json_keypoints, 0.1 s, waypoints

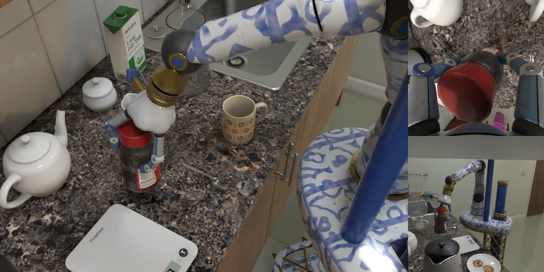R 174 545 153, 8 44 -89, -16 -88 -45, 72, tips 0 -36 145, 41 25 146, -42 24 146. Camera -405 550 796, 65 -17 -74, -28 -96 -2
{"arm": {"points": [163.7, 491.6, 260.1, 181.2, 585.3, 173.9, 166.4, 504.3, 132.2], "thumb": [0.0, -36.2, 145.2], "index": [41.2, 24.7, 146.5], "middle": [-41.7, 24.2, 146.4]}}

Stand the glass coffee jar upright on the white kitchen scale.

{"arm": {"points": [115.6, 514.7, 261.5, 130.8, 602.4, 171.9, 119.0, 533.6, 136.7], "thumb": [0.0, -8.0, 133.8], "index": [-1.0, -0.5, 127.6], "middle": [-0.3, 0.4, 128.4]}}
